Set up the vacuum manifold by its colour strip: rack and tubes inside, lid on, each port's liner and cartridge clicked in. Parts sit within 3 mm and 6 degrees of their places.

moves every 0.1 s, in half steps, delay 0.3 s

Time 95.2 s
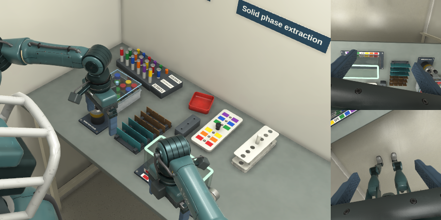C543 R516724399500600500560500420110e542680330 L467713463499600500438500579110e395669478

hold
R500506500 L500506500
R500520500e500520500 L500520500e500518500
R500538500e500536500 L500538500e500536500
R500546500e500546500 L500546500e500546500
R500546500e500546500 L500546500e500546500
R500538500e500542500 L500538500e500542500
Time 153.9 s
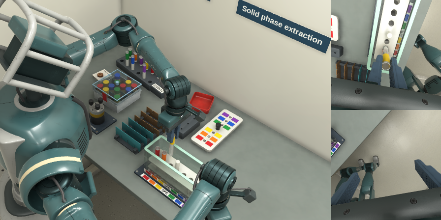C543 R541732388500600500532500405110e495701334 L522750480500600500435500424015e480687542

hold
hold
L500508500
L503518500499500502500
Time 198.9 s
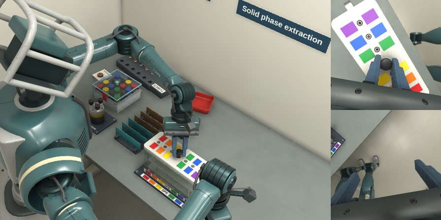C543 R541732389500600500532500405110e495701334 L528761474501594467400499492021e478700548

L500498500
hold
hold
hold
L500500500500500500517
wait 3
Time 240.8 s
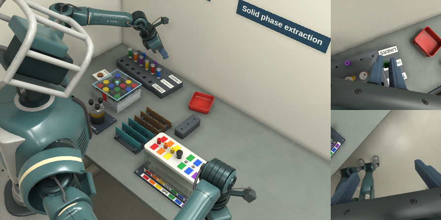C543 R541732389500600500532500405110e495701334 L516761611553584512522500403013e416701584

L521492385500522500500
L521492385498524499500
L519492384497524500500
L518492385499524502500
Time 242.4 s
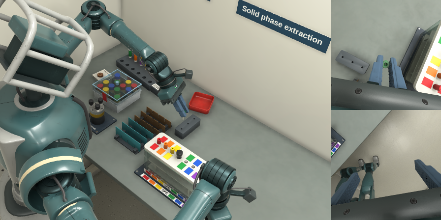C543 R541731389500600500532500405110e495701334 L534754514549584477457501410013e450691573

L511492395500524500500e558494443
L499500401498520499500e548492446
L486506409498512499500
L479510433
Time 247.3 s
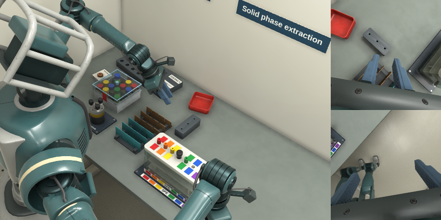C543 R541732389500600500532500405110e495701334 L519756540554584493486500401028e428694581

L475508615500474500500
L476508613501474498500
L476508613501474498500
L476508613500474500500
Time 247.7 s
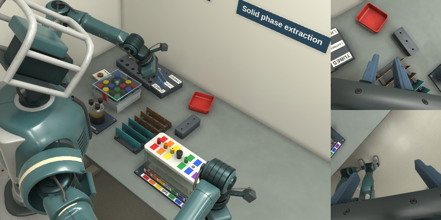C543 R541732389500600500532500405110e495701334 L512758567554584504507500400028e411700584

L474508612500474500500e473504496
L473508613500474500500
L474508612500474500500
L473510613500474500500
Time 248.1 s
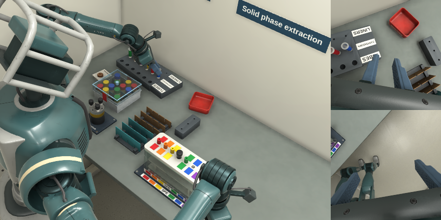C543 R541732389500600500532500405110e495701334 L507760588553584513523500403028e405703583

L474508612500474500500
L474508612502474501500
L475510610502474501500
L475508610501474498500
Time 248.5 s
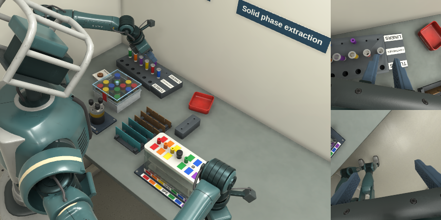C543 R541732389500600500532500405110e495701334 L500762615549584523543500410028e402704583

L473510606501474498500e530492502
L476518596500474500500
L480528579500474500500
L485558563
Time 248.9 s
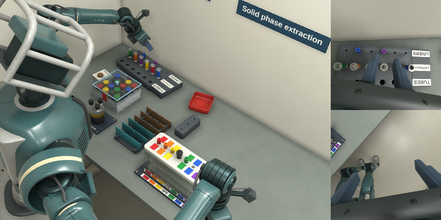C543 R541732389500600500532500405110e495701334 L495764635545584531558500418028e405704583

L490578549500494500500
L495572528
L497550510
L500524500
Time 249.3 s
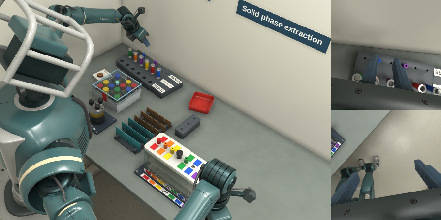C543 R541732389500600500532500405110e495701334 L491775652540584537569500427028e416705584

hold
hold
hold
L500514500
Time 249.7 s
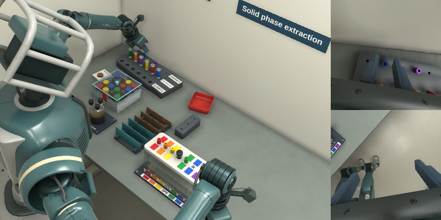C543 R541732389500600500532500405110e495701334 L490781653540584537569500427028e419708584

L498530499
L498538499
L500534500
L500520500
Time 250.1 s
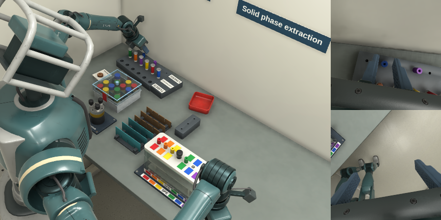C543 R541732388500600500532500405110e495701334 L490783653540584537569500427028e419709584

hold
hold
L500500500500500500472
hold
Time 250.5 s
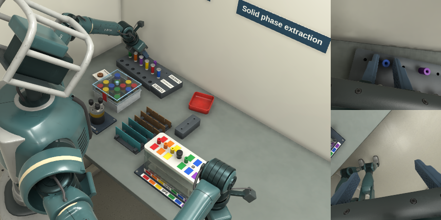C543 R541732389500600500532500405110e495701334 L490789653540584537568500427028e422711583

hold
hold
L500498500
L500484500
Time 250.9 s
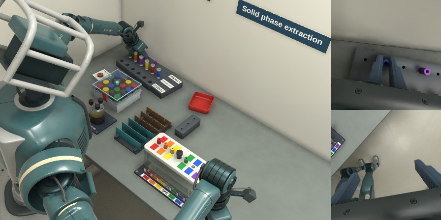C543 R541732389500600500532500405110e495701334 L490788653540584537569500427013e422711583

L500464500
L500434500
L501408496
L505398479
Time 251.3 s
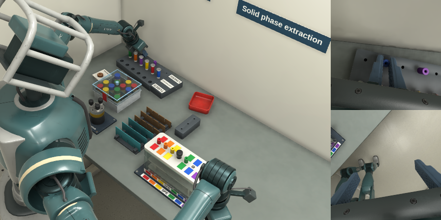C543 R541732389500600500532500405110e495701334 L490785653540584537569500427013e420710583

L511408457500502500500e457466499
L522432432502510501500
L527462414500520500500
L531482402500524500500
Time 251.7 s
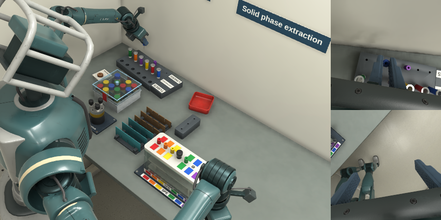C543 R541732389500600500532500405110e495701334 L491768650540584537568500427013e414705584

L532490393500522500500
L534492391500520500500
L532494390498520499500
L532496390498520499500
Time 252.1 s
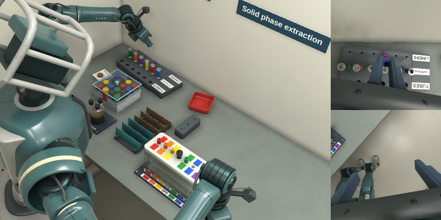C543 R541732389500600500532500405110e495701334 L497761632544584532558501419013e406702583

L534494391500518500500
L534494391499518502500e520486500
L532494390499520502500e522482501
L532492393500520500500e529486501
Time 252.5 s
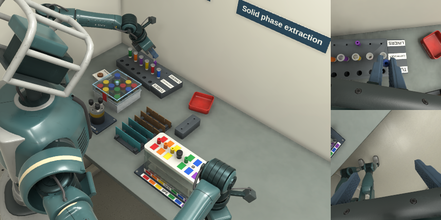C543 R541732389500600500532500405110e495701334 L504759609549584525546500411013e404703583

L532494390500520500500e534484500
L532494390498520499500e543484499
L532494390498520499500e547480497
L531494392500518500500
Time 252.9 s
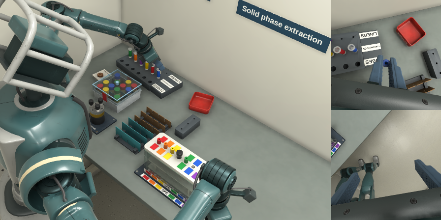C543 R541731389500600500532500405110e495701334 L512757586551584519534501406013e409700583

L532494390500520500500
L534494391499520502500
L532494390497520500500e569476483
L531494392498520499500
